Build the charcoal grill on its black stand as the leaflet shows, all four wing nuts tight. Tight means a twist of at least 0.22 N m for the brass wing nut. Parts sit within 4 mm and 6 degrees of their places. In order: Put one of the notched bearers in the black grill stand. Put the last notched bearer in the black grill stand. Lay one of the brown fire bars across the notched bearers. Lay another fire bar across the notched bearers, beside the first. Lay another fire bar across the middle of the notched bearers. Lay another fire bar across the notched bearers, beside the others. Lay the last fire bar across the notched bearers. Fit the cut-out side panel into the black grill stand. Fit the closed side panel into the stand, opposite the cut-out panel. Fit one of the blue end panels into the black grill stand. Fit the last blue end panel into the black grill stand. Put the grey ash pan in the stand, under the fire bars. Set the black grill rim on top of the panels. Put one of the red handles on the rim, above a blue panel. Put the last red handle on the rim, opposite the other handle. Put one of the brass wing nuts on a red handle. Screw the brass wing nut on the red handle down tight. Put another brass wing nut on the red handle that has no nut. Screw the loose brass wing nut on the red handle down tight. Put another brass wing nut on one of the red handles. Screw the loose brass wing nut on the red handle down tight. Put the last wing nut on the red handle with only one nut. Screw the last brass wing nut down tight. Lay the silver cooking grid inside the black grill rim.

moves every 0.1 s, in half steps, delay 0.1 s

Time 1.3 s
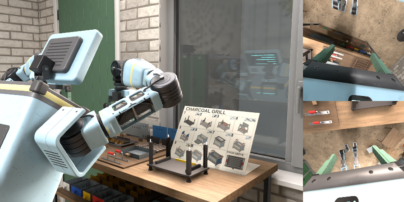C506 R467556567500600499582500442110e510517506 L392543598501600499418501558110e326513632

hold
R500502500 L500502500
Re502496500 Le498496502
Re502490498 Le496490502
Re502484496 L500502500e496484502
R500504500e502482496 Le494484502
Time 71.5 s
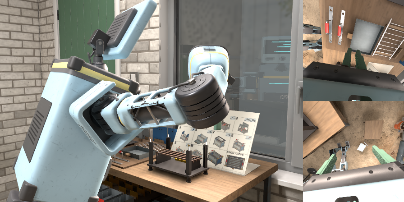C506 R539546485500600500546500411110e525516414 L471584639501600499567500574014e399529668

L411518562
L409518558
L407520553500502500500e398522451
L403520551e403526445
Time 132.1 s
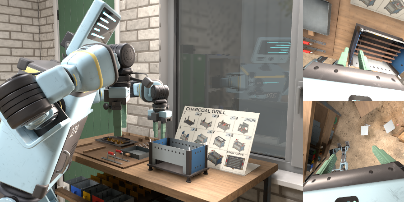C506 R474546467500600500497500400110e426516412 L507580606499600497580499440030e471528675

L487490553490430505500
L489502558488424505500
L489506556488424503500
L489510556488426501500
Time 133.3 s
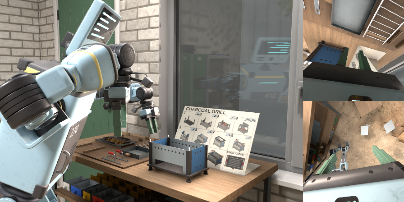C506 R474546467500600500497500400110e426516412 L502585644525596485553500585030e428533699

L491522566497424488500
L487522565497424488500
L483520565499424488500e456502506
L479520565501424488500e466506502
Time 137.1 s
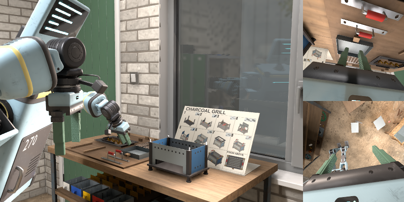C506 R448546422500600499496499400110e400516368 L467596634534587537426500567030e385534656

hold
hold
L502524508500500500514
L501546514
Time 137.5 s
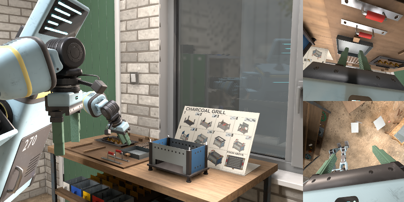C506 R448546422500600499496500400110e400516367 L467596634534586537426500567030e385534656

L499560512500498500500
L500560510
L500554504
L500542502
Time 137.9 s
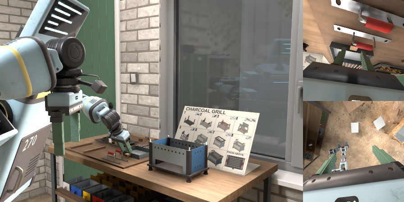C506 R448546422500600500496500400110e400516367 L467609637533587537425500567044e387534656

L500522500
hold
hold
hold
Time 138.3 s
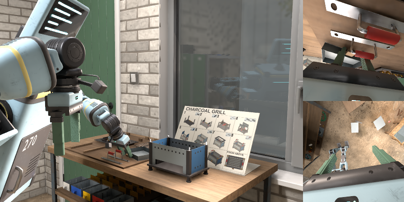C506 R448546422500600500496500400110e400516367 L467613637534587537426500567045e389535656

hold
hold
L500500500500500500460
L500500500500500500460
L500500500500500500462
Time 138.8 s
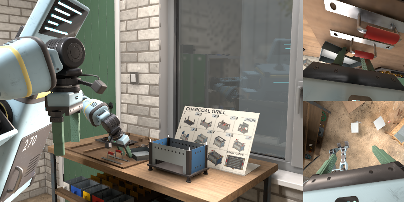C506 R448546422500600500496500400110e400516367 L467613637534587537425500567037e389535656

hold
L500496500
L496474496
L495448490500500500500
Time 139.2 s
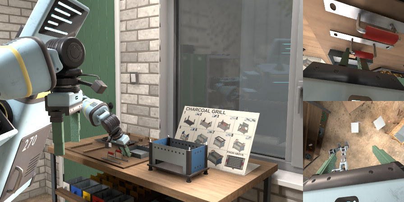C506 R448546422500600500496500400110e400516367 L467613637533587537426500567023e389535656

L493424480
L496412468
L510416450
L525426433
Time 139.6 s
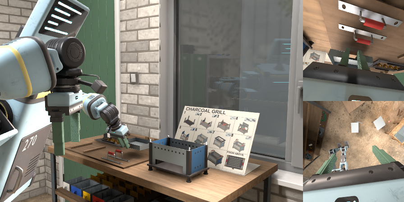C506 R447546422500600499496499400110e400516367 L465598632533587537425500567023e385533656

L536432424
L536434420
L534442414e605488477
L533452409
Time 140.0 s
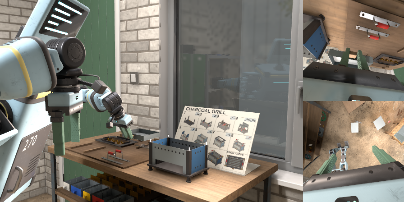C506 R448546422500600499496499400110e400516367 L471583617533587536425500567023e402534655

L529464403
L525478397502502500500
L523490395
L521498395e604478423
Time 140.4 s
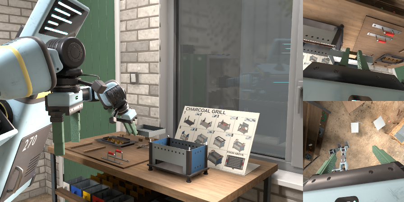C506 R448546422500600499496499400110e400516367 L478575596533587537426500567023e426531645

L519500393e594458419
L519498393e585444408
L519498395e573434399
L521496395500500498500e563440395
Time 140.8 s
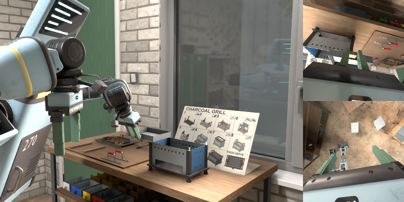C506 R448546422500600499496499400110e400516367 L482575572533587537426500567023e447523628

L521498397e553454395
L519498401e543466398
L514498419e530478419
L511498442
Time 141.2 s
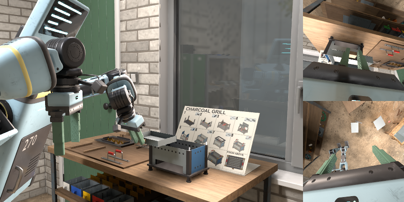C506 R448546422500600499496499400110e400516367 L486575550533587537426500567023e459512605

L505498472
L502500492
hold
L500500500502500498500
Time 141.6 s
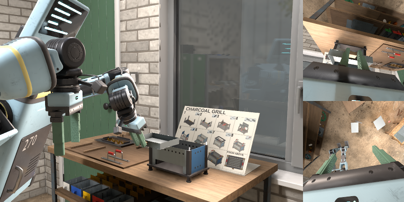C506 R448546422500600499496499400110e400516367 L487575542533587536426500567023e462512598

hold
hold
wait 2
L500498502
hold
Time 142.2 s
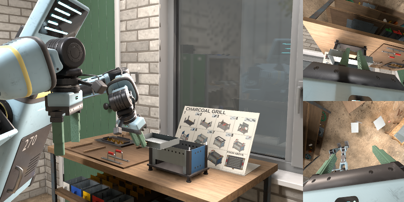C506 R448546422500600499496500400110e400516367 L487575542533587537426500567023e462512597

L500498502
hold
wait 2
L500524502500502500500
L500550504498504502500
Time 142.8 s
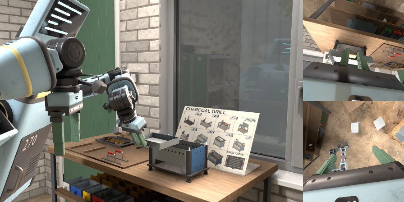C506 R448546422500600500496500400110e400516367 L487575542533587537426500567023e462512598

L502574508496506504500
L504586510494508504500e503544516
L505592514496506504500e503546514
L509582516496504504500e501544514
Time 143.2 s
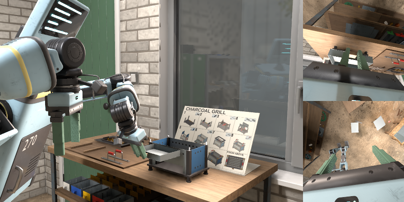C506 R448546422500600500496500400110e400516367 L488590544532589533429500570023e463520600

L511564517e499536512
L511544513e500524508
L509532510e500518502
L508528508e500514502
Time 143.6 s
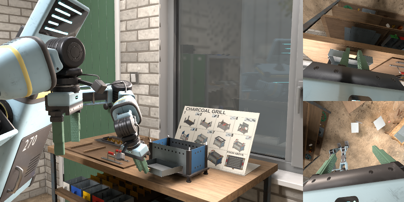C506 R448546422500600500496500400110e400516367 L490604547531590530430500571023e463528602

L509516510
L511508517
L505500516
L503500518
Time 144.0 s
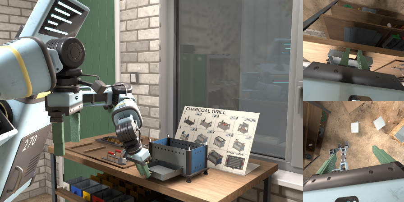C506 R447546422500600500496500400110e400516367 L491608549532590530431500572023e463530604

L513502519502494498500
L527502519504490496500
L545500526504488494500
L552502533504488494500
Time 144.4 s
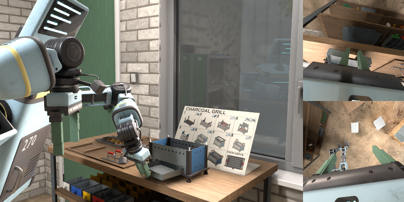C506 R447546422500600500496500400110e400516367 L492608551531590531430500571024e462530605

L547500526
hold
L523500511
L520500509
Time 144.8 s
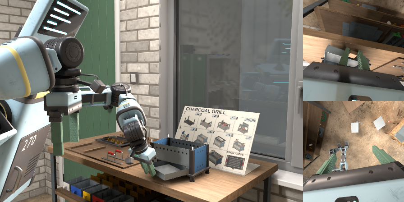C506 R447546422500600500496500400110e400516367 L497609555530589533427499568026e462530606

L520500507
L516498499500496496500
L511496489498496498500
L505496482496498500500e505494486
